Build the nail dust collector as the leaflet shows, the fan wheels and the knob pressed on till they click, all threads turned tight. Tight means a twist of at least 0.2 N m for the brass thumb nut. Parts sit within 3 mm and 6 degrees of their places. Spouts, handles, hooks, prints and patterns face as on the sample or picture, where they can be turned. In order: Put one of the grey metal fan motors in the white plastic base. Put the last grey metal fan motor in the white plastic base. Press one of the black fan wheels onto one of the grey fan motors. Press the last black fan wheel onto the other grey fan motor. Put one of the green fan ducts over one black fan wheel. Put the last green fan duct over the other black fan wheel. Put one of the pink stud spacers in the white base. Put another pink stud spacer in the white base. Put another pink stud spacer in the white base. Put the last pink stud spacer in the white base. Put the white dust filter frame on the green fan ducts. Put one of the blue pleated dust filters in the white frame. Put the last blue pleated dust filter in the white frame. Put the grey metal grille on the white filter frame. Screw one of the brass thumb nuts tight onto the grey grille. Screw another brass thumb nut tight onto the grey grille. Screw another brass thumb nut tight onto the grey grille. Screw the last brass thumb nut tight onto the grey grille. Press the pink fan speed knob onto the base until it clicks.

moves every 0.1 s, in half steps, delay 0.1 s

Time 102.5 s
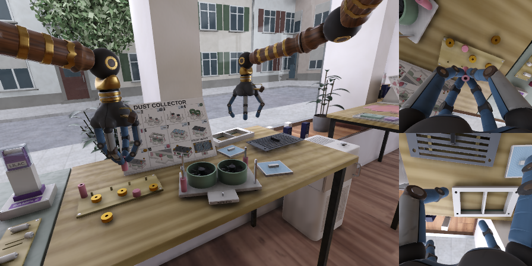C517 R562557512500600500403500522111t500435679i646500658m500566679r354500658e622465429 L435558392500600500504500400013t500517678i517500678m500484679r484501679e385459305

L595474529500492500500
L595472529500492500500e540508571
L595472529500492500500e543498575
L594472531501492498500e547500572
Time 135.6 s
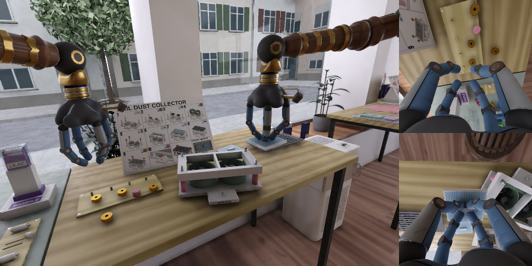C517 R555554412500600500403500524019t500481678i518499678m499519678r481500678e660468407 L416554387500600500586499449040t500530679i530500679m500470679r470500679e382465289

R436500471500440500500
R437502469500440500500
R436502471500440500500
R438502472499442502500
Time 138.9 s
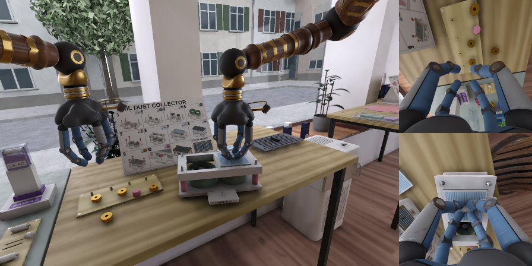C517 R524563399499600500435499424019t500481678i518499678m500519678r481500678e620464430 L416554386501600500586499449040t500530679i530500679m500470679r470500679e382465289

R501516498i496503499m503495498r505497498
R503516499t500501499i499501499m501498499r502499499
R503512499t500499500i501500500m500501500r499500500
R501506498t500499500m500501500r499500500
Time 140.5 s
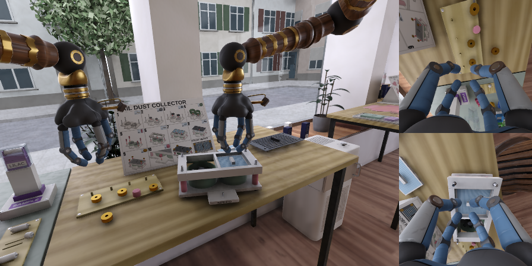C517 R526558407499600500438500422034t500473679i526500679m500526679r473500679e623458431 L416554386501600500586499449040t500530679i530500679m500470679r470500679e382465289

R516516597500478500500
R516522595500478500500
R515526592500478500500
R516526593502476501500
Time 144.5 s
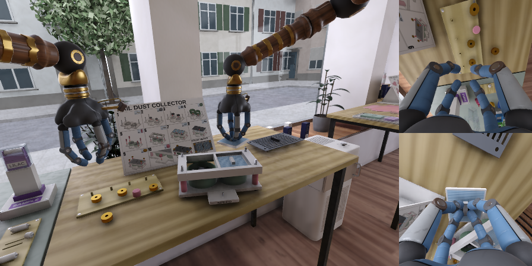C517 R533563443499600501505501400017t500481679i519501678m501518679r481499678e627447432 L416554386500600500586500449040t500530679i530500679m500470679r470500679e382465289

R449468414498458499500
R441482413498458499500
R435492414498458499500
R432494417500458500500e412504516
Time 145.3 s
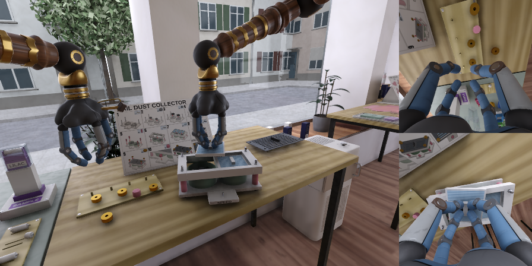C517 R505555405500600501566500425017t500481679i519500678m501518679r481499679e597443438 L415554386501600500586499449040t500530679i530500679m500470679r470500679e382465289

R466496456497478501500
R482498473499490502500
R495500488
hold
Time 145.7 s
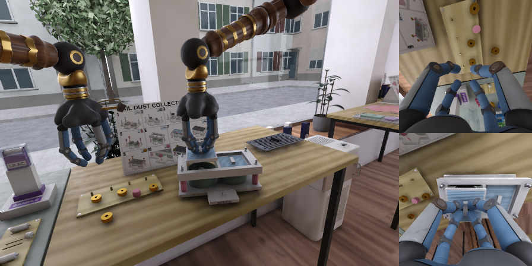C517 R498555397500600500576500435017t500481679i519500678m501518679r481499679e585443438 L415554386501600500586499449040t500530679i530500679m500470679r470500679e382465289

hold
R503498499
R503500499
R502514501499498502500
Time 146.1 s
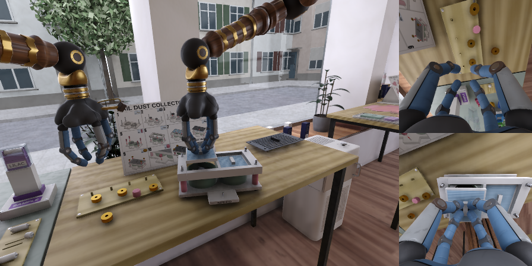C517 R498555397499600500576500435017t500481679i519500678m501518679r481499679e585444438 L415554386501600500586499449040t500530679i530500679m500470679r470500679e382465289

R504526502
R504526502497498501500
R503522499
R503518499
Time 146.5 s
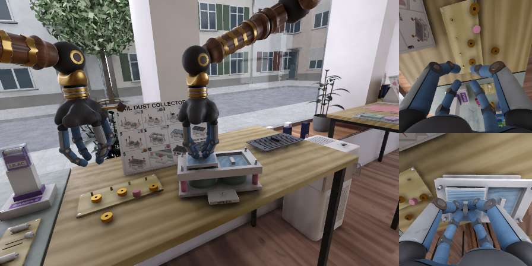C517 R498560397499600498577500436017t500481679i519500678m501518679r481499679e585447438 L415554386501600500586499449040t500530679i530500679m500470679r470500679e382465289

R501512498
R501506498
R503502499502500501500
hold
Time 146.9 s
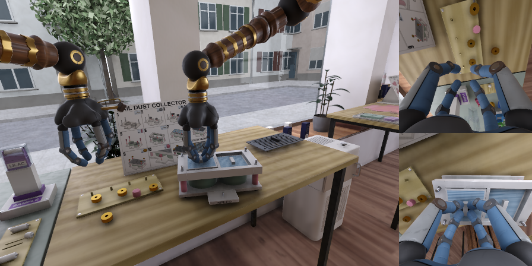C517 R498563397499600498577500436017t500481679i519500678m501518679r481499679e585449438 L415554386501600500586499449040t500530679i530500679m500470679r470500679e382465289

hold
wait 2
R503506499
R503516499t500504498i496497498m496495498r505504497
R502518496t500501499i499499499m499498499r502501499
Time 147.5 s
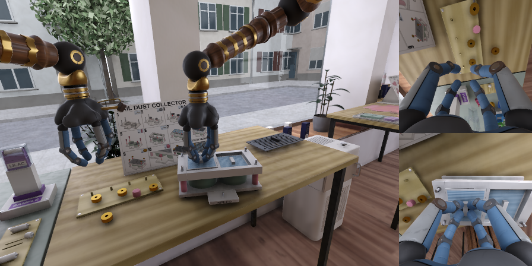C517 R498563397499600499577500436017t500481679i519500678m501518679r481499679e585449437 L415554386501600500586499449040t500530679i530500679m500470679r470500679e382465289

R502512496t500499500i501500500m500501500r499500500
R503506499t500499500i501500500m500501500r498500500
Rt500498500i502499500m499502500r498501500
Rt500497500i503499500m499503500r497501500
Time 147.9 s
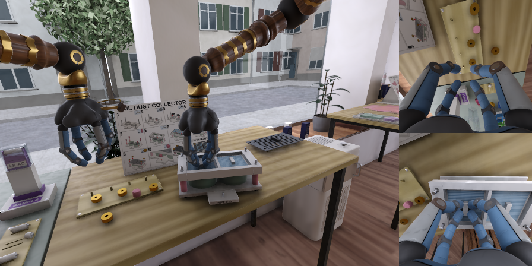C517 R498567397499600499577500436019t500480679i520501679m502519679r480499679e585452437 L415554386501600500586499449040t500530679i530500679m500470679r470500679e382465289

Rt500494500i506499500m499507500r494501500
Ri506499500m499507500
Ri504500500
R503492499m500502500
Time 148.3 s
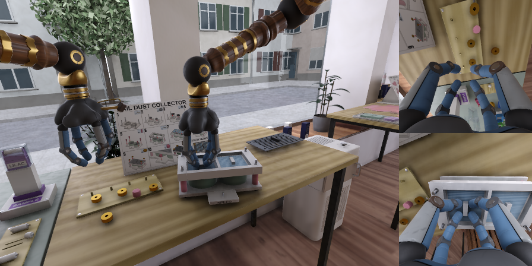C517 R498567397499600499577500436030t500475679i525500678m501524679r475499679e585452437 L415554386501600500586499449040t500530679i530500679m500470679r470500679e382465289

R504482500
R513470509500512500500t500501500i499500500
R529464523500534500500r501500500
R551470541500552500500e571488502
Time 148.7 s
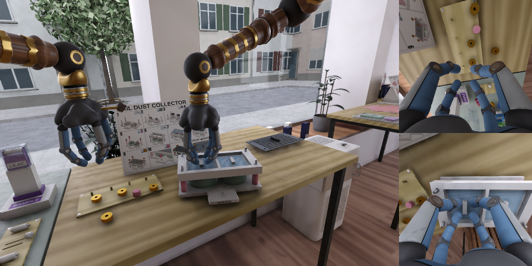C517 R499563398499600499574500433033t500474679i526500679m500526679r474500679e587450438 L415554386501600500586499449040t500530679i530500679m500470679r470500679e382465289

R572488558500564500500e591496496
R583498568500568500500e604506489
R584502569500568500500e602508484
R584504569500566500500e597506479
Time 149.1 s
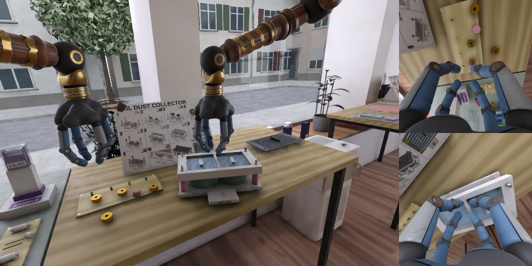C517 R513559410498600500537500407032t500475679i525500678m500526679r475500679e606448437 L415554386501600500586499449040t500530679i530500679m500470679r470500679e382465289

R582504569501566498500
R582506570499566497500
R583508568501568498500
R582512568501568498500
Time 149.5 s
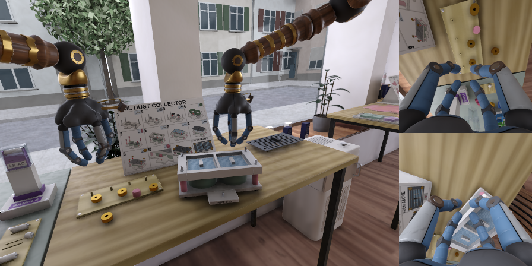C517 R531561425499600500487500401032t500475679i525500678m500526679r475500679e628450431 L416554386501600500586499449040t500530679i530500679m500470679r470500679e382465289

R582512568500566500500e566514466
R581514567500566500500e558508469
R580514569501566498500e549516469
R580514569501566498500e545520469
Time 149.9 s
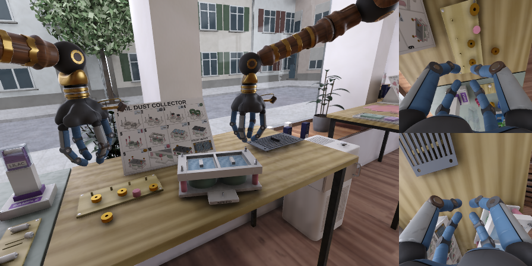C517 R549564441499600500439499420032t500475679i525500678m500526679r475500679e644453423 L416554387501600500586500449040t500530679i530500679m500470679r470500679e382465289

R581512567501568498500e539518470
R581512567501568498500e534518472
R583512568501566498500e529518474
R581514567500566500500e523520476
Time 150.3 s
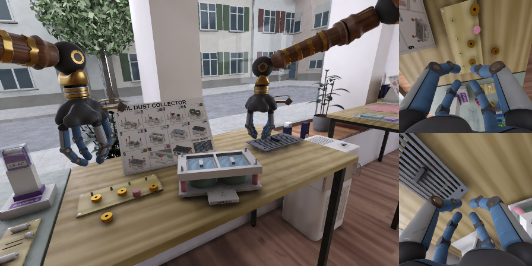C517 R566567456500600500408500461032t500475679i525500678m500526679r475500679e655456415 L416554387501600500586500449040t500530679i530500679m500470679r470500679e382465289

R580514569500566500500e517522479
R577512565501564498500e510520485
R568510556501558498500e505518489
R551506541503544499500e504512493
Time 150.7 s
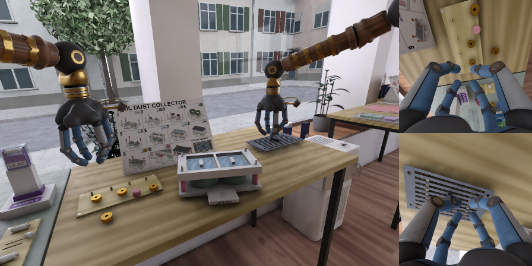C517 R584570471500600499401500510032t500475679i525500678m500526679r475500679e659461410 L416554387500600500586500449040t500530679i530500679m500470679r470500679e382465289

R532504525503524499500
R515500514
hold
hold
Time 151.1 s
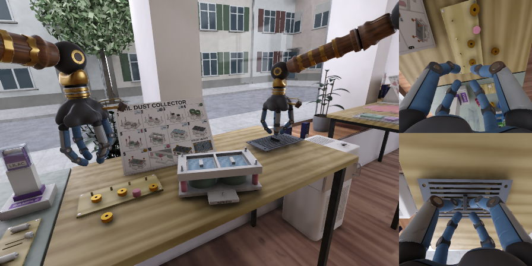C517 R592572479500600499405500532032t500475679i525500678m500526679r475500679e661463409 L416554387500600500586500449040t500530679i530500679m500470679r470500679e382465289

hold
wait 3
R499496497
hold
R497496496
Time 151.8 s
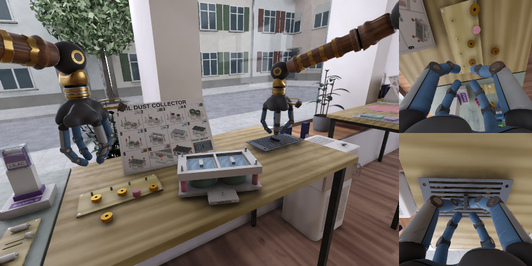C517 R592572479500600500405500531032t500475679i525500678m500526679r475500679e660462409 L416554387500600500586500449040t500530679i530500679m500470679r470500679e382465289

R499496497500502500500
hold
R499500497
R499512497
